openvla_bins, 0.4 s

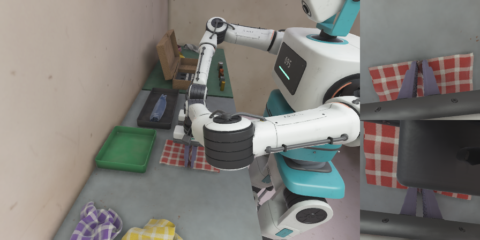R 54 111 894, -5 81 58, -99 -13 11, 12. L 37 173 805, -4 81 59, -99 -13 11, 12. Base. Camera 624, 4 -81 -58

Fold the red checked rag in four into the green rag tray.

128 127 127 128 128 128 11 127 128 128 128 128 128 12 128 128 128
